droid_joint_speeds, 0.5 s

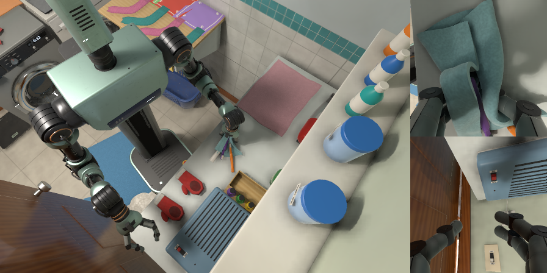R joints -4 12 137 7 -83 -81, 511 -260 1093, 77 0 -64, 0 100 0, 45, tips 0 -32 145, 12 31 146, -12 30 146. L joints -12 21 117 22 -103 -155, 351 306 881, 0 -2 -100, 96 27 0, 2, tips 0 10 144, 12 -10 145, -12 -9 145. Torso joints 821. Base. Camera 611 -73 2033, -28 24 -93, 64 77 0

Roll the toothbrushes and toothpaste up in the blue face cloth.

[0.00, 0.00, 0.00, 0.00, 0.00, 0.00, 0.64, 0.000, 0.000, 0.000, 0.000, 0.000, 0.000, 0.000, 0.000, 0.000, -0.09, 0.21, 0.02, 0.16, 0.10, -0.06, 1.00, 0.000, 0.000, 0.000, 0.000, 0.000, 0.000, 0.000, 0.000, 0.000, 0.000, 0.000, 0.000, 0.000]
